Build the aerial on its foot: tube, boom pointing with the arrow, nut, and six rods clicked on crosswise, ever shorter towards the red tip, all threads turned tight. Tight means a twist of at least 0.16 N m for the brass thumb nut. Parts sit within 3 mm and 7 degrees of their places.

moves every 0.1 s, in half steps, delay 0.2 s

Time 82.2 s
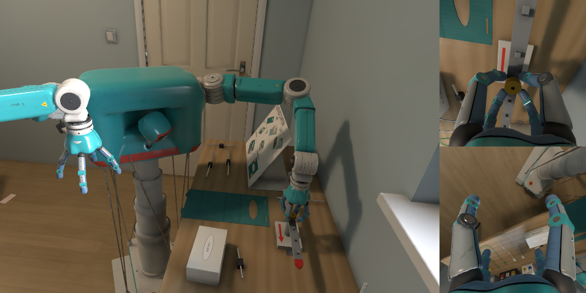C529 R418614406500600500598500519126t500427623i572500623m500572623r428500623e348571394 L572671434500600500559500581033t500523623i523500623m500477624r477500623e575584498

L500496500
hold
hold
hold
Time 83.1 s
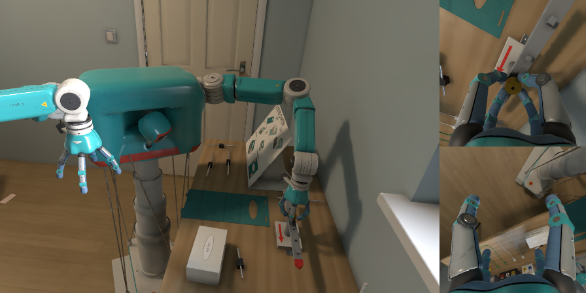C529 R418614406500600500598500519126t500427623i572500623m500572623r428500623e348571394 L572671434500600500542500591026t500519623i520500623m500480624r479500623e575584498

L500498502500608500500t500497498i496500498m500505498r504500498
L500498502500610500500t500493496i490500495m500511495r509500495
L500498502500610500500t500489494i486500492m500516492r514500492
L500496502500610502500t500489495i486500493m500516492r514500493e500500500
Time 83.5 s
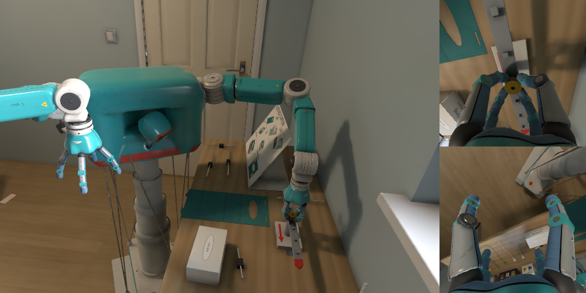C529 R418614406500600500598500519126t500427623i572500623m500572623r428500623e348571394 L572671434500600500593500538024t500518624i518500624m500481624r481500624e575585498

L498496502500610502500
L498496502498610500500
L498496502498610500500
L498496502500610502500
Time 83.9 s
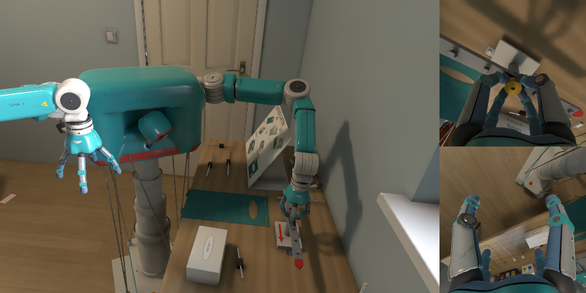C529 R418614406500600500598500519126t500427623i572500623m500572623r428500623e348571394 L572671434500600500590500457021t500517623i517500623m500483623r482500622e575585498

L498496502500610502500
L498496502500608500500e500500498
L498496502500608500500
L498496502500610500500
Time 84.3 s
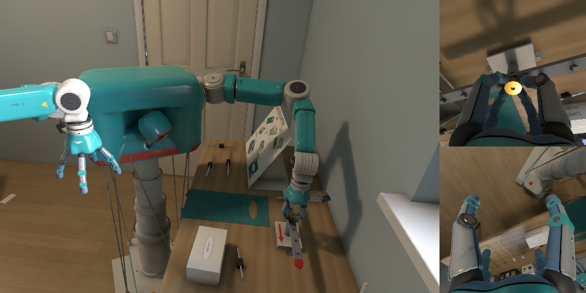C529 R418615406500600500598500519126t500427623i572500623m500572623r428500623e348571394 L572671434500600500529500404021t500517623i517500623m500483623r482500622e575587499

L498496502500610502500
L498496502500610502500
L498496502500610502500e502496502
L497496504500610500500
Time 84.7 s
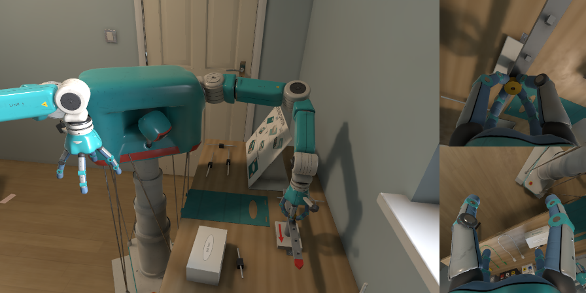C529 R418615406500600500598500519126t500427623i572500623m500572623r428500623e348571394 L572671434500600500449500414021t500517623i517500623m500483623r482500622e575587499

L497496504500610500500
L497496504500608502500
L499496504500608502500
L499496504500610500500
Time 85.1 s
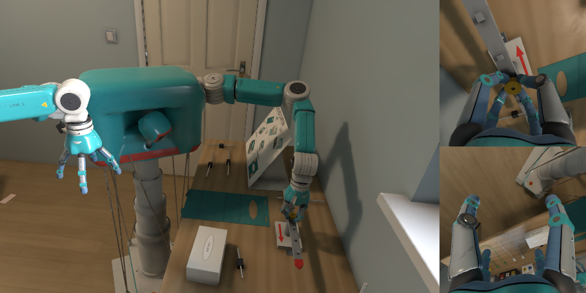C529 R418615406500600500598500519126t500427623i572500623m500572623r428500623e348571394 L572671434500600500402500480021t500517623i517500623m500483623r482500622e575587499

L499496504500610500500e500496498
L499496504500610500500
L500496502500610500500
L500496502500610500500
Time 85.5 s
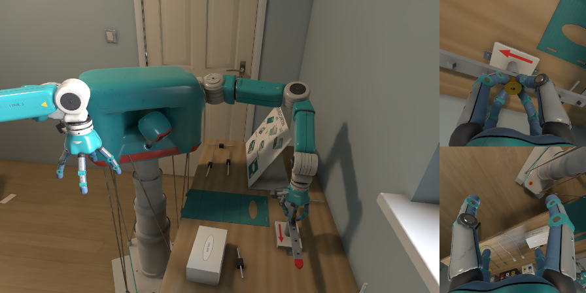C529 R418615406500600500598500519126t500427623i572500623m500572623r428500623e348571394 L572671434500600500419500559021t500517623i517500623m500483623r482500622e575588500

L500496502500602502500
L500496502500562502500
L500496502500522500500
hold
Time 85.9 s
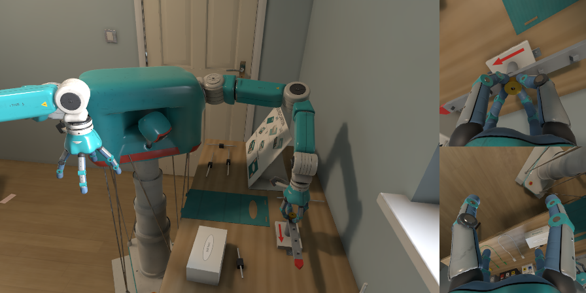C529 R418614406500600500598500519126t500427623i572500623m500572623r428500623e348571394 L572671434500600500487500599021t500517623i517500623m500483623r482500622e575589500

hold
L500496502500494500500t500492497i490500496m500512495r510500496
L500496502500482500500t500497499i496500499m500504499r504500499
L500496502500444500500t500501500i501500500m500499500r499500500
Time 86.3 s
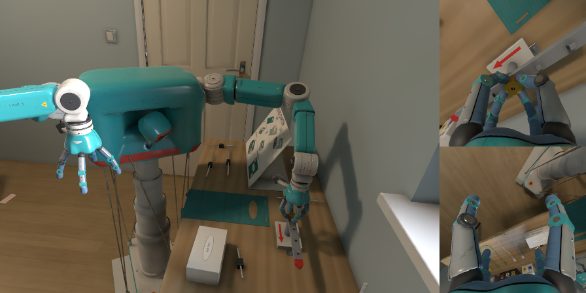C529 R418614406500600500598500519126t500427623i572500623m500572623r428500623e348571394 L572671434500600500497500600021t500517623i517500623m500483623r482500622e575589500

L500496502500406498500t500502500i502500500m500498500r498500500
L500498502500392498500t500503499i503500499m500497499r497500499e500494500
L500498502500388500500t500504500i503500500m500497500r496500500
L500498502500386500500t500503500i503500500m500497500r497500500
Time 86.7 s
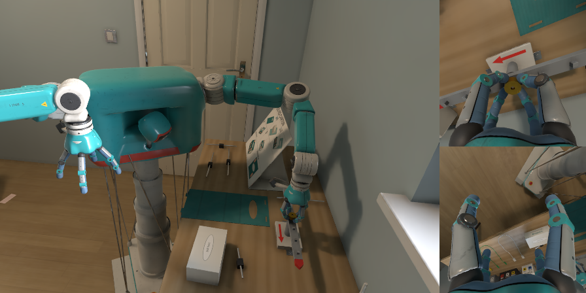C529 R418614406500600500598500519126t500427623i572500623m500572623r428500623e348571394 L572671434500600500457500590025t500519623i519500623m500481624r481500623e575589500

L500498502500388498500i502500500r499500500
L498498502500388498500e499494494
L498496500500388500500i501500500
L500496500500388500500t500501500r500500501
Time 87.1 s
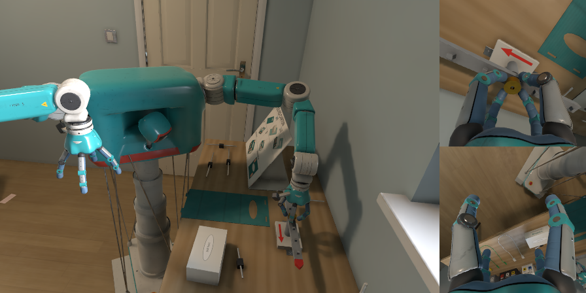C529 R418614406500600500598500519126t500427623i572500623m500572623r428500623e348571394 L572671434500600500404500528032t500522623i522500623m500478623r477500623e575588500

L500498502500388498500r499500501
L500496502500388498500i501500500
L500496502500388500500
L500498502500388500500e500494498
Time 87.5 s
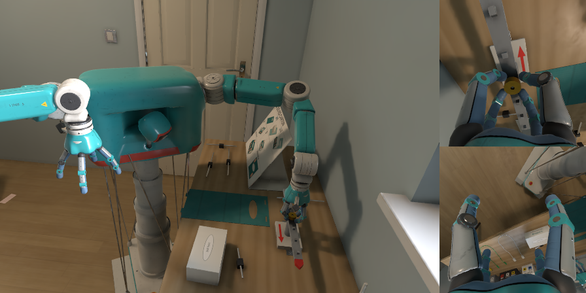C529 R418615406500600500598500519126t500427623i572500623m500572623r428500623e348571394 L572671434500600500416500446033t500523623i522500623m500477624r477500623e575587499

L500498502500388498500
L500496500500388498500
L498498502500388500500
L500498502500386500500
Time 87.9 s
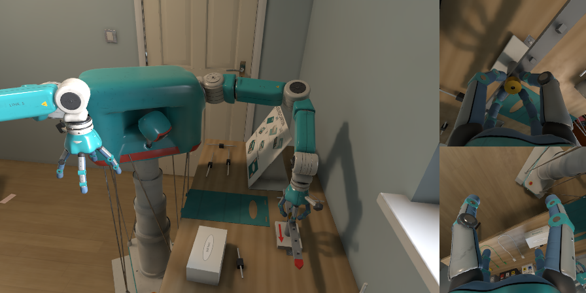C529 R418614406500600500598500519126t500427623i572500623m500572623r428500623e348571394 L572671434500600500486500401033t500523623i523500623m500477624r477500623e575586499

Re500502500 L500496502500386498500e499492496
L500496500500388498500
L498496500500388500500
L500498502500388500500
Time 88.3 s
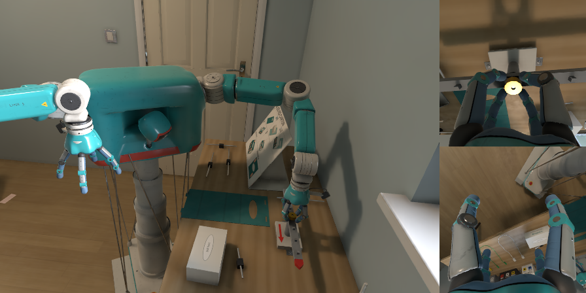C529 R418615406500600500598500519126t500427623i572500623m500572623r428500623e348571394 L572671434500600500565500424033t500523623i523500623m500477624r477500623e575586499

L499498504500396498500
L500498502500436498500
L500496500500478500500
hold
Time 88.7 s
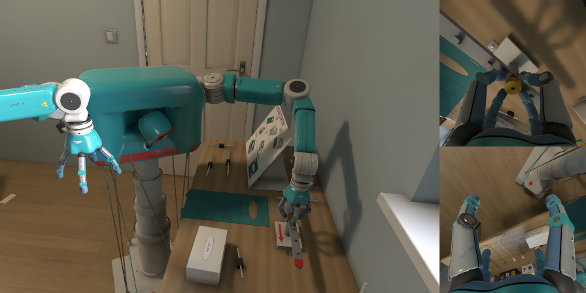C529 R418614406500600500598500519126t500427623i572500623m500572623r428500623e348571394 L572671434500600500600500497033t500523623i523500623m500477624r477500623e575585499

hold
L500498502500510500500t500496500i496500500m500505500r505500500
L500498502500524500500t500495500m500506500r506500500
L500498502500554500500t500495500i495500500m500506500
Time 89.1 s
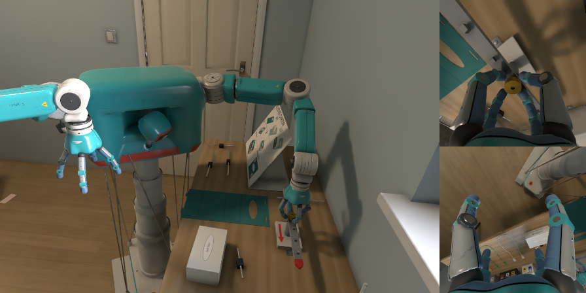C529 R418614406500600500598500519126t500427623i572500623m500572623r428500623e348571394 L572671434500600500600500507033t500523623i523500623m500477624r477500623e575585499

L498498502500580500500t500495500i495500500e498496498
L498496502500592500500t500500499i495500500m500501499r501500499
L500496502500596502500t500501499i497500500
L500498502500596502500t500495498i495500497m500508497r507500497
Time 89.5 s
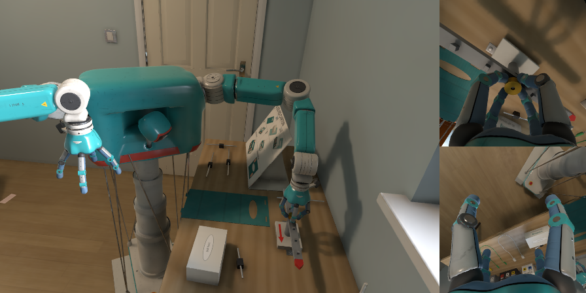C529 R418614406500600500598500519126t500427623i572500623m500572623r428500623e348571394 L572671434500600500595500469024t500519624i519500623m500481624r481500624e575585498

L500498500500596500500t500490497i490500495m500513495r513500495
L498496500498594500500
L498496502498596502500i490500495
L498496502500596502500t500491496
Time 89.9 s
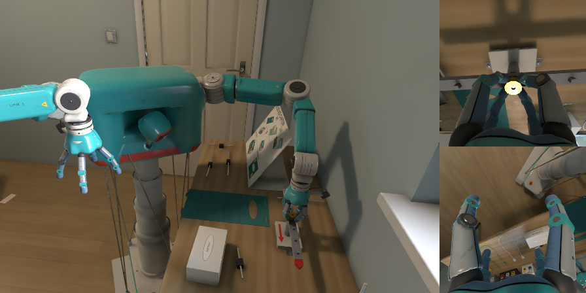C529 R418614406500600500598500519126t500427623i572500623m500572623r428500623e348571394 L572671434500600501551501414022t500518623i517500623m500483623r482500623e575586499

L498496500500592500500i489500495r512500495
L498496502500578500500t500490495i488500494m500513494r513500494e501498496
L498496502500562500500t500489495i486500493m500515493r515500493
L498496502500554500500
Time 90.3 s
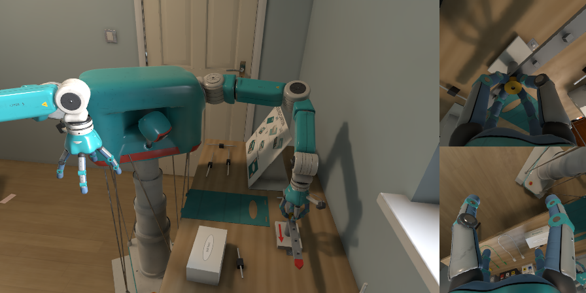C529 R418614406500600500598500519126t500427623i572500623m500572623r428500623e348571394 L572671434500600500482500402022t500518623i517500623m500483623r482500623e575587499

L498496502500554500500
L498496502500554502500
L498496502500552502500
L498496502498552500500
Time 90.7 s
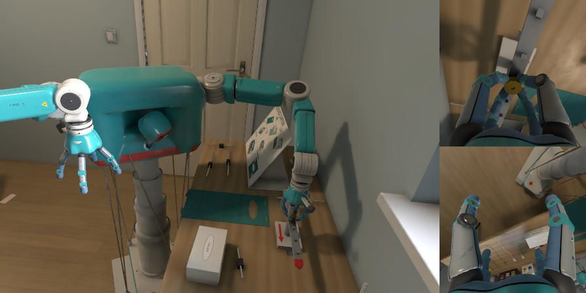C529 R418614406500600500598500519126t500427623i572500623m500572623r428500623e348571394 L572671434500600500441501419021t500518623i517500623m500483623r483500623e575587499

L498496502498554500500
L498496502500554500500
L498496502500554500500
L498496502500552500500
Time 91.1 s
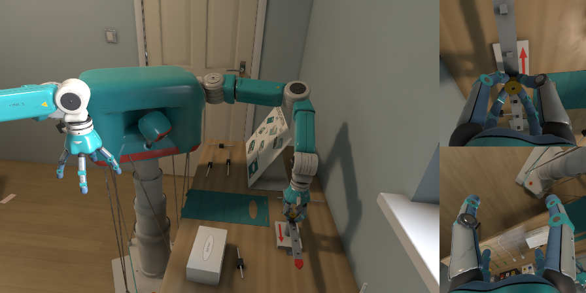C529 R418614406500600500598500519126t500427623i572500623m500572623r428500623e348571394 L572671434500600500414500449021t500518623i517500623m500483623r483500623e575588500

L498496502500552500500e500494498
L498496502500554502500
L498496502500554502500
L498496502500552500500
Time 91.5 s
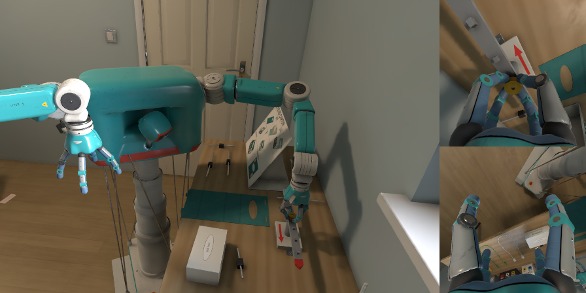C529 R418615406500600500598500519126t500427623i572500623m500572623r428500623e348571394 L572671434501600500401501487021t500518623i517500623m500483623r483500623e575587499

L498496502500552500500
L498496502500554500500i485501493r515501493
L497496504500554500500
L497496504500552500500
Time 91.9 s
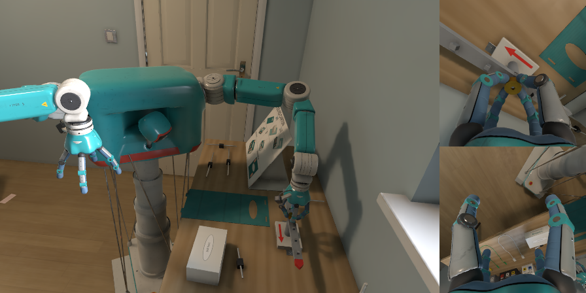C529 R418614406500600500598500519126t500427623i572500623m500572623r428500623e348571394 L572671434500600500404500527021t500518623i517500623m500483623r483500623e575588499

L497496504500552502500
L497496504500554502500
L499496504500552500500i486501492r515501492
L499496504500552500500
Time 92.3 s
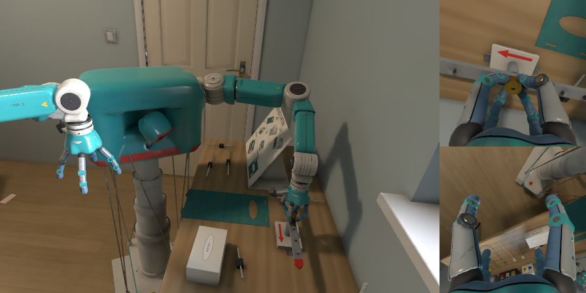C529 R418615406500600500598500519126t500427623i572500623m500572623r428500623e348571394 L572671434500600500423500563021t500517623i517500623m500483623r482500623e575588500

L499496504500554500500i486501493r515501493
L499496504500552500500i486501493r515501493e500494500
L499496504500552500500
L500496502500554500500
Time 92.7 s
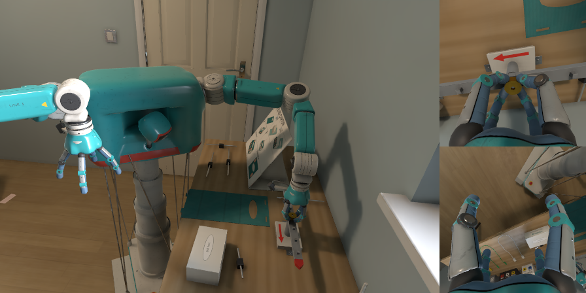C529 R418615406500600500598500519126t500427623i572500623m500572623r428500623e348571394 L572671434500600500454500589021t500517623i517500623m500483623r482500623e575589500

L499496504500550500500i486501493r515501493
L499496504500530500500i486501493r515501493
Li486501493r515501493
Li486501493r515501493
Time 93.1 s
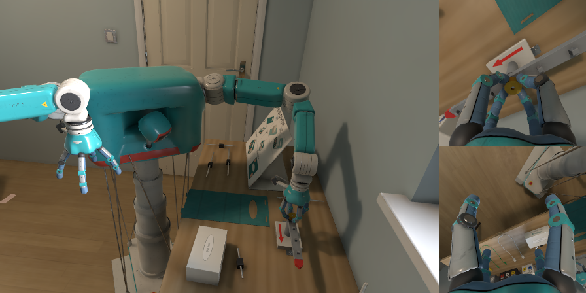C529 R418615406500600500598500519126t500427623i572500623m500572623r428500623e348571394 L572671434500600500492500600021t500517623i517500623m500483623r482500623e575588500

Li486501493r515501493
Lt500492496i489501495m500512495r512501495
L500496502500494500500t500497499i496500499m500504499r504500499
L500496502500482500500t500501500i501500500m500499500r499500500
L500496502500444500500t500502500i502500500m500498500r498500500
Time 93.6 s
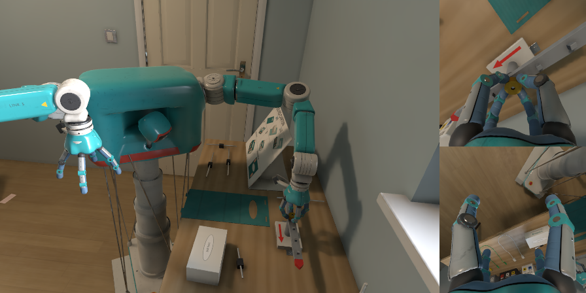C529 R418615406500600500598500519126t500427623i572500623m500572623r428500623e348571394 L572671434500600500496500600021t500518623i517500623m500483623r482500623e575588500

L500496502500406500500t500503499i503500499m500497499r497500499
L500496502500390500500t500504500i504500500m500496500r496500500
L500496502500388500500m500496500r496500500e500492498
L500498502500386500500i502500500
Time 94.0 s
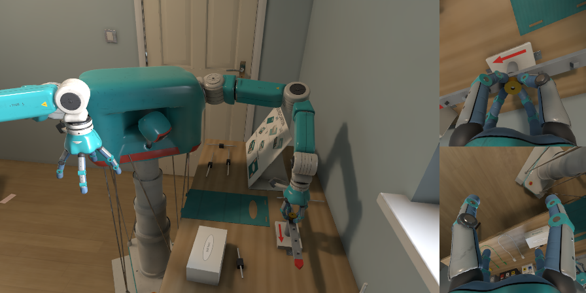C529 R418614406500600500598500519126t500427623i572500623m500572623r428500623e348571394 L572671434500600500457500590026t500520623i519500623m500480624r480500624e575589500

L500498502500386500500t500501500r499500500
L500496502500388498500i501500500
L500496502500388498500m500500499
L498498500500386500500
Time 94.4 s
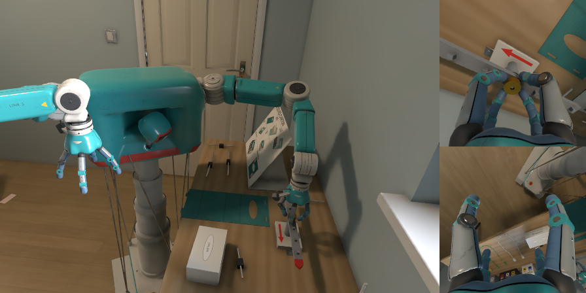C529 R418615406500600500598500519126t500427623i572500623m500572623r428500623e348571394 L572671434500600500404500527033t500523623i522500623m500477624r476500624e575588500

L498498500500386500500e501494496
L500496502500388500500
L500496502500388500500
L500498502500386500500
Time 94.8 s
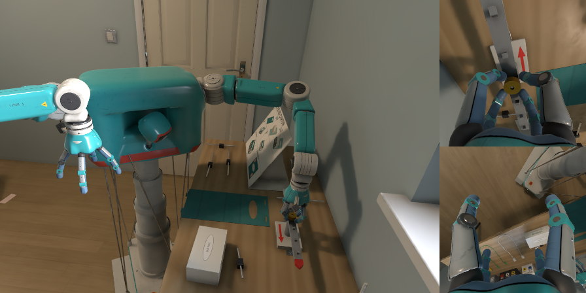C529 R418614406500600500598500519126t500427623i572500623m500572623r428500623e348571394 L572671434500600500417500445033t500523623i523500623m500477623r476500624e575587499

L500498502500394498500
L500498502500434498500
hold
hold
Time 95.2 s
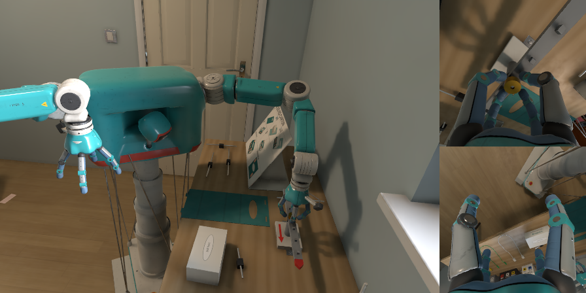C529 R418615406500600500598500519126t500427623i572500623m500572623r428500623e348571394 L572671434500600500485500401033t500523623i523500623m500477623r476500624e575587499

hold
L500498500500504500500t500495499i496500500m500504500r506500499
L500496502500508500500t500495499
L500496502500514500500t500495500i495500500m500504500r506500500
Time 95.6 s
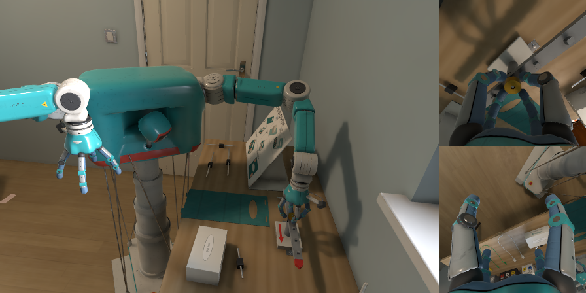C529 R418614406500600500598500519126t500427623i572500623m500572623r428500623e348571394 L572671434500600500495500400033t500523623i523500623m500477623r476500624e575587499

L500498502500520500500t500498500i495500500m500505500r505500500
L500498502500532500500t500501500i500500499r499500500e501498496
L500498502500544500500t500497499i496500498m500503499r505500498
L500498502500550500500t500493497i490500495m500508496r510500495
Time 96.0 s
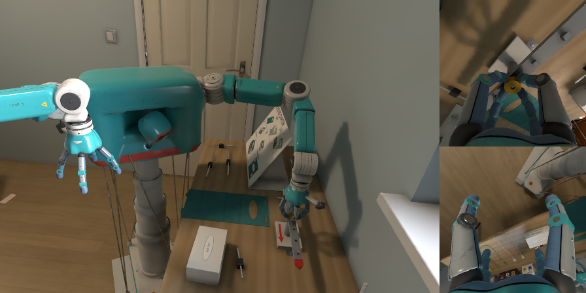C529 R418614406500600500598500519126t500427623i572500623m500572623r428500623e348571394 L572671434500600500485500401026t500519623i519500624m500481623r481500624e575587499

L498498502500552502500t500489495i485500493m500513493r516500492
L500498502500552502500t500489495i485500493m500513493
L500496502500552500500
L498496502500552500500
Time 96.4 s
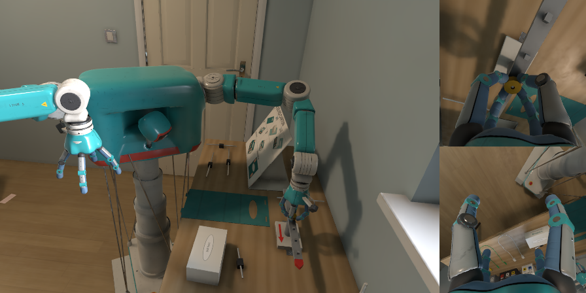C529 R418615406500600500598500519126t500427623i572500623m500572623r428500623e348571394 L572671434500600500451500413023t500519623i519500623m500482623r482500623e575587499

L498496502500550500500
L500496502500550500500
L498496502500552500500
L498496502500552500500e500494498
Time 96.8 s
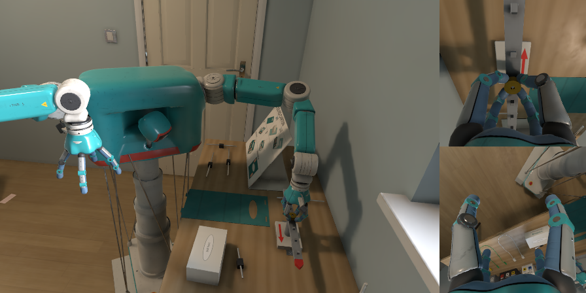C529 R418615406500600500598500519126t500427623i572500623m500572623r428500623e348571394 L572671434500600500421500438022t500518623i518500622m500482622r482500623e575588499

L498496502500552502500
L500496502500552502500
L500496502500550500500
L498496502498550500500
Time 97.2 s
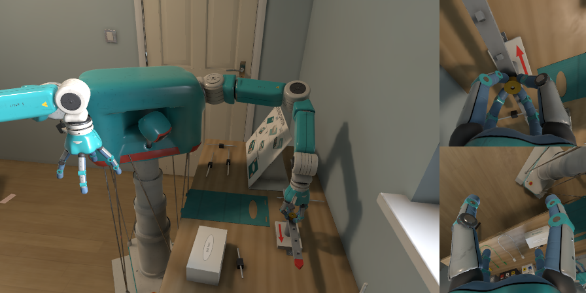C529 R418615406500600500598500519126t500427623i572500623m500572623r428500623e348571394 L572671434500600500403500474022t500518622i518500622m500482622r483500623e575587499

L498496502500552500500
L498496502500552500500
L498496502500552500500
L498496502500552500500
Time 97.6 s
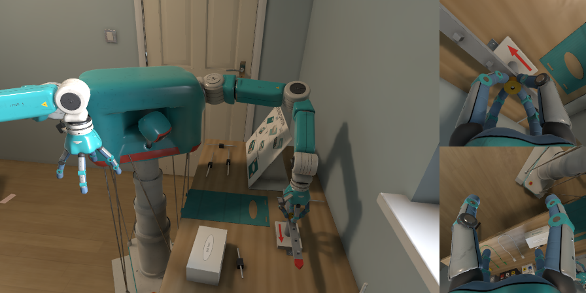C529 R418614406500600500598500519126t500427623i572500623m500572623r428500623e348571394 L572671434500600500401500513022t500518623i518500622m500482622r483500623e575588500

L498496502500552500500
L498496502500552502500
L498496502500550502500
L498496502500550500500
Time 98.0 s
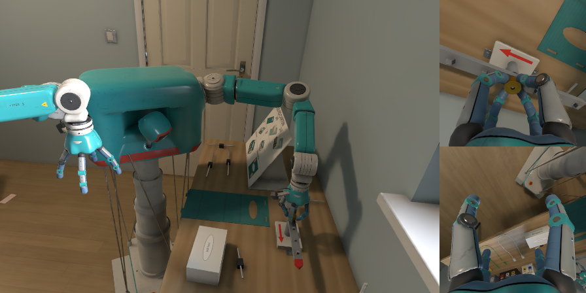C529 R418614406500600500598500519126t500427623i572500623m500572623r428500623e348571394 L572671434500600500413500550022t500518623i518500622m500482622r482500623e575588500

L498496502500552500500e500494500
L498496502500552500500
L498496502500552500500
L498496502500552500500
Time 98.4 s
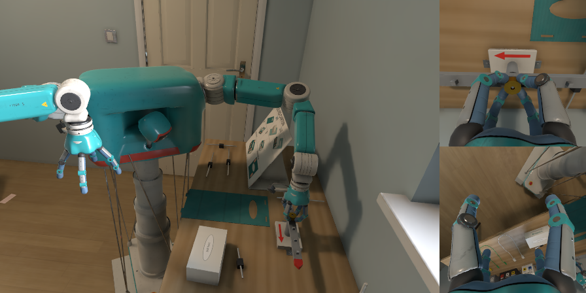C529 R418615406500600500598500519126t500427623i572500623m500572623r428500623e348571394 L572671434500600500439500579022t500518623i518500622m500482622r482500623e575588500

L498496502500552502500
L498496502500552502500
L498496502500548500500
L498496502498530500500
